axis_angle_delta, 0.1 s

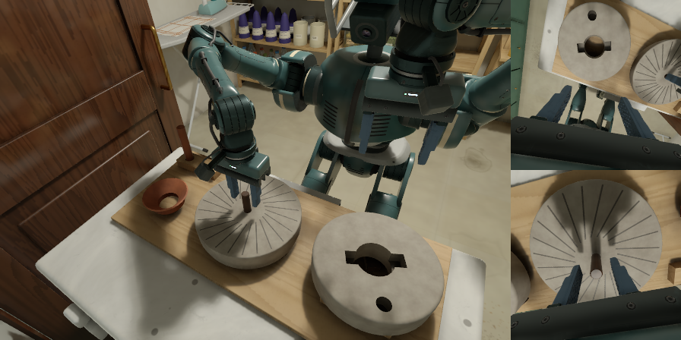R 481 -121 118, 1 0 -100, 1 -100 0, 45. L 414 134 293, 0 0 -100, 14 -99 0, 75. Base. Camera 814 160 588, -60 -44 -67, -53 84 -8

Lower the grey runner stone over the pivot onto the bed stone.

right position: 0.2 1.1 3.3; rotation: -0.02 0.01 1.00 1.6; gripper: 7.3
left position: 0.7 2.1 -4.7; rotation: -0.10 0.00 1.00 5.3
base: 0.0 0.0 0.0
